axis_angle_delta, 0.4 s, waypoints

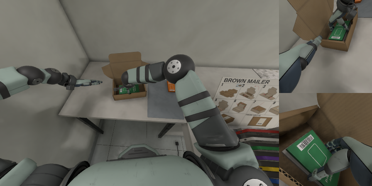R 569 44 785, 0 0 -100, 100 7 0, 78, tips 13 -7 104, 18 83 106, 3 83 105, -11 83 102. L 482 253 878, -25 -21 -94, -84 53 11, 24, tips 47 -87 62, 22 -120 81, 3 -128 86, -15 -121 82. Base. Head -5 54. Camera 128 -4 1338, 58 -5 -81, -8 -100 0

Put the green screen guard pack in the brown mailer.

right position: 0.0 0.0 -0.2; rotation: 0.14 0.17 0.98 0.9; gripper: 8.1; thumb: 0.0 -0.3 -0.1; index: 0.0 0.4 -0.1; middle: 0.0 0.5 0.0; ring: 0.0 0.5 0.0
left position: 0.0 0.1 0.0; rotation: -0.08 -0.90 -0.43 0.3; gripper: 2.4; thumb: 0.0 0.0 0.0; index: 0.0 -0.1 0.0; middle: 0.0 0.1 0.1; ring: 0.0 0.0 0.0
base: 0.0 0.0 0.0
